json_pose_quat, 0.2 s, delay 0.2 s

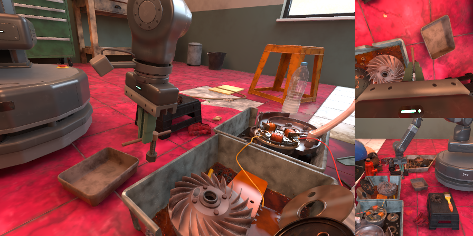R 542 306 194, -11 -6 -99, -98 -14 12, 6. Camera 856 171 378, -76 52 -39, 55 84 5
{"arm": {"position": [0.542, 0.306, 0.194], "rotation": [0.060, 0.754, -0.653, -0.022], "gripper": 0.006}}

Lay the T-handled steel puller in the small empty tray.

{"arm": {"position": [0.457, 0.256, 0.193], "rotation": [0.102, 0.800, -0.589, -0.052]}}
